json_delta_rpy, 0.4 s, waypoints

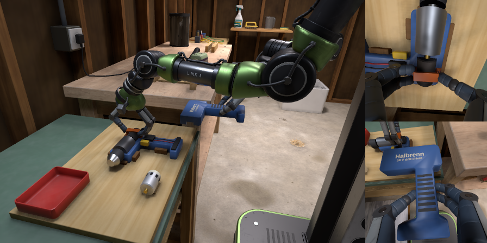R 349 22 892, 64 0 -77, 0 -100 0, 31, tips 0 -24 144, 12 24 146, -12 24 146. L 619 130 818, 0 0 -100, 100 1 0, 39, tips 0 28 129, 12 -28 131, -12 -28 131. Base. Camera 315 736 1183, 21 -88 -44, -97 -24 2

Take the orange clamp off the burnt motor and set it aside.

{"right": {"position": {"x": 0.0, "y": 0.0, "z": 0.2}, "rotation": {"roll": 0.4, "pitch": -0.3, "yaw": 0.0}, "grip": 0.13, "thumb": {"thumb_x": 0.0, "thumb_y": 41.3, "thumb_z": -22.8}, "index": {"index_x": 0.0, "index_y": -38.7, "index_z": -20.7}, "middle": {"middle_x": 0.0, "middle_y": -38.8, "middle_z": -21.2}}, "left": {"position": {"x": -3.8, "y": 3.6, "z": 23.7}, "rotation": {"roll": 0.0, "pitch": 0.1, "yaw": 0.2}, "grip": 0.19, "thumb": {"thumb_x": 0.0, "thumb_y": -4.8, "thumb_z": -1.8}, "index": {"index_x": 0.0, "index_y": 4.1, "index_z": -1.1}, "middle": {"middle_x": 0.0, "middle_y": 5.1, "middle_z": -1.0}}, "base": {"forward": 0.3, "left": -0.2, "turn_left": 0.0}}
